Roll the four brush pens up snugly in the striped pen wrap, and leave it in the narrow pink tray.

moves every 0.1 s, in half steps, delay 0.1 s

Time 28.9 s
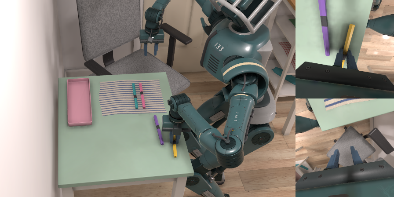C543 R516811655500600500401500487036e552742719 L539825530499600500600501501013e575759465

L500496500
L498472502
L495448508
L485450537500498500500
L473466570e405494540
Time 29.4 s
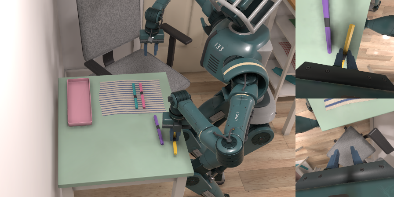C543 R516811655500600500401500487036e552742719 L539817532499600500600501502013e571757466

L464482590500496500500e384494558
L461494598500494500500
L461498604500494500500
L461500604500496500500
L461500604502496502500
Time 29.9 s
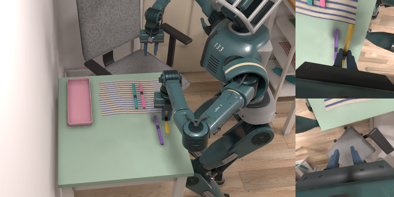C543 R516811655500600500401500487036e552742719 L530814555500600499600500505013e545758481

L461500604502494502500
L459500603
L459500603500496500500
L461502600502494500500
L464508592502494502500
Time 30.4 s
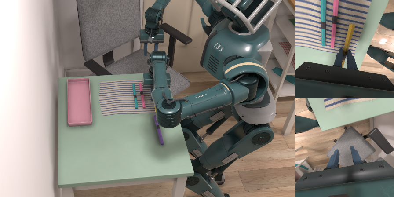C543 R516811655500600500401500487036e552742719 L519814583501600499600500510013e527759509

L473526564
L486540535
L493532514
hold
hold
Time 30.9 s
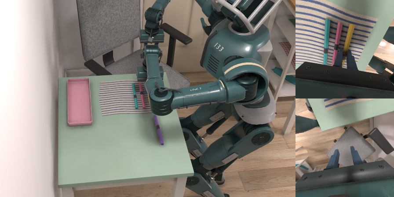C543 R516811655500600500401500487036e552742719 L514820598500600500599500512013e522763524

hold
hold
L500508504500498500500
L501516508
L504520506500498500500
L502516502
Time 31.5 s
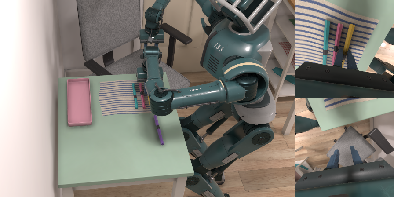C543 R516811655500600500401500487036e552742719 L514822599500600500599500513013e522765525

L500510500
hold
hold
hold
L500500500500500500510
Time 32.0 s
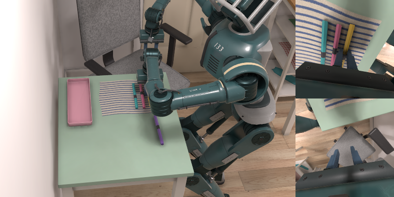C543 R516811655500600500401500487036e552742719 L514824600500600500599500514013e523765525

L500500500500500500508
hold
hold
L500484500
L500458498
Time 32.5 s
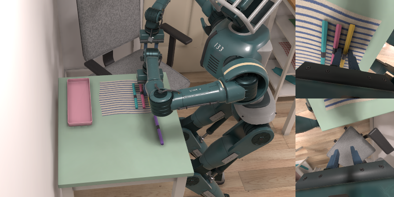C543 R516811655500600500401500487036e552742719 L514824599500600500599500514021e523765525

L504448478
L510458447500498500500
L516476419
L519492401500498500500
L521500395500498498500e543490401
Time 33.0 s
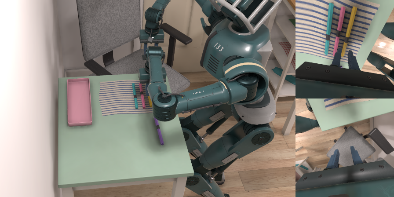C543 R516811655500600500401500487036e552742719 L517814586499600500599501515021e525760514

L521502395500498498500
L519502395498498498500
L521504393498496498500
L521504397
L519504405500498500500
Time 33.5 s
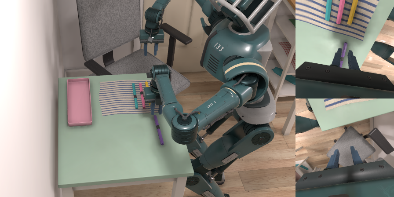C543 R516811655500600500401500487036e552742719 L522815555500600500598500518021e544758482

L513502429
L506500466
hold
hold
hold
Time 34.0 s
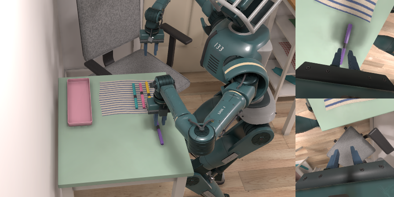C543 R516811655500600500401500487036e552742719 L524815545500600501598500518021e553758475

hold
L500524500500500500513
L498546500
L500548500
L500536500
L500522500
